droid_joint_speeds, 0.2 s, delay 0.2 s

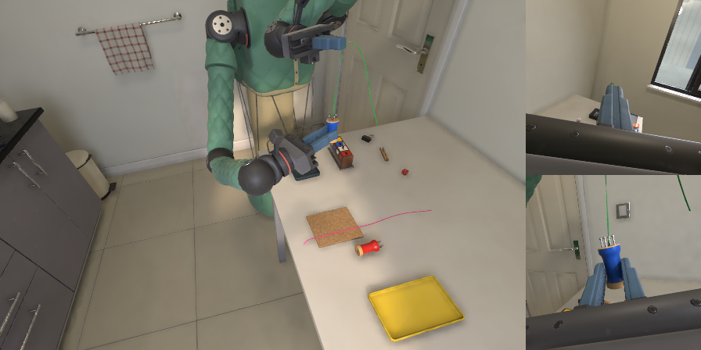R joints 39 16 -10 90 -57 82 -65, 817 -119 268, -19 96 21, 98 16 16, 23. L joints 134 3 -125 109 -145 97 -55, 806 -108 470, 95 25 16, 26 -97 0, 0. Torso joints 599. Camera 1303 -389 647, -72 14 -68, 28 96 -10

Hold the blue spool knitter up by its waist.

[-0.04, -0.01, 0.00, 0.04, 0.05, -0.12, 0.21, 1.00, -0.02, -0.02, -0.01, -0.02, -0.01, 0.01, 0.01, 1.00, 0.000]
